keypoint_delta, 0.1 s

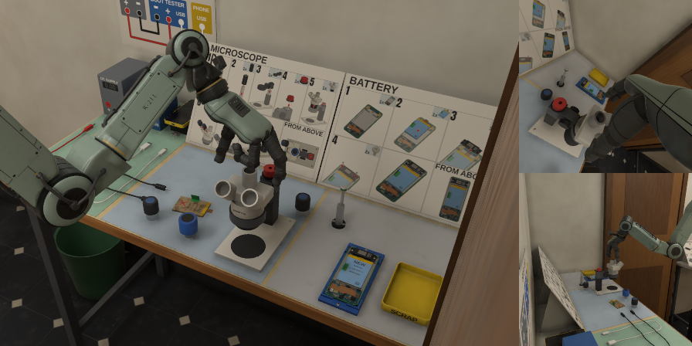R -13 630 886, -1 100 -1, 89 0 -46, 115, tips 20 -13 147, 30 125 149, 8 125 150, -13 48 80. Base. Camera 863, 1 59 81, 100 -1 0

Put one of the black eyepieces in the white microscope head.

R503499507503501493497500502t499508501i500493501m500497500r500500500 B500500500
